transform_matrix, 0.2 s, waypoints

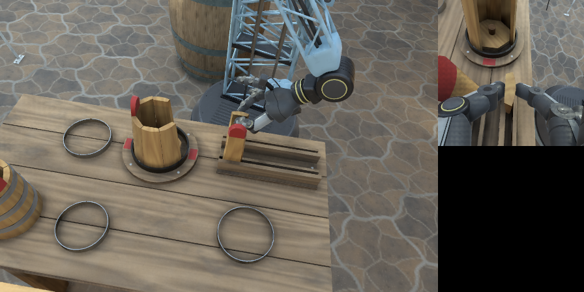R 593 109 931, 11 -70 -71, -96 -25 9, 9, tips 0 -18 175, 30 110 169, 0 14 177, -30 110 169. Base. Camera 1201 246 1630, -56 -18 -81, -39 92 7
matrix: 0.241 -0.964 0.114 0.593 -0.671 -0.250 -0.698 0.109 0.701 0.092 -0.707 0.931; gripper: 0.009; thumb: 0.000 -0.018 0.175; index: 0.030 0.110 0.169; middle: 0.000 0.014 0.177; ring: -0.030 0.110 0.169
base: 0.000 0.000 0.000

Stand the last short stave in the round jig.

matrix: 0.241 -0.964 0.115 0.593 -0.671 -0.251 -0.698 0.109 0.701 0.091 -0.707 0.931; gripper: 0.000; thumb: 0.000 0.000 0.167; index: 0.030 0.102 0.174; middle: 0.000 -0.015 0.162; ring: -0.030 0.106 0.171
